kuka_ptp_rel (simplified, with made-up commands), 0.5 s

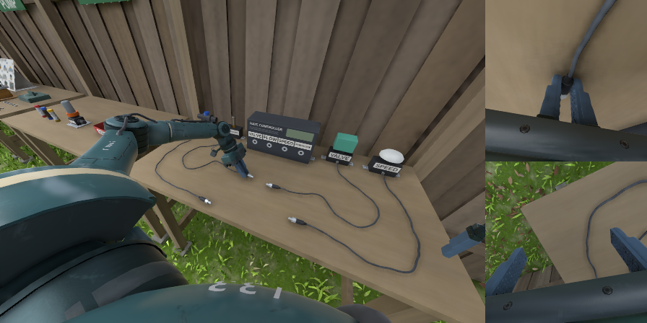R joints 77 55 -71 100 -96 99 -137, 470 -284 982, 0 0 -100, 0 100 0, 110. L joints 78 59 -97 71 121 -63 -81, 520 336 865, 7 -50 -86, 99 14 0, 14. Torso joints 405. Base. Head 35 39. Camera 99 49 1344, 63 45 -63, 58 -82 0

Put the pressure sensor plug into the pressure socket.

L: PTP_REL {A1 4.76, A2 1.54, A3 0.45, A4 6.80, A5 -3.97, A6 1.85, A7 15.05}
L: GRIP(0.0)
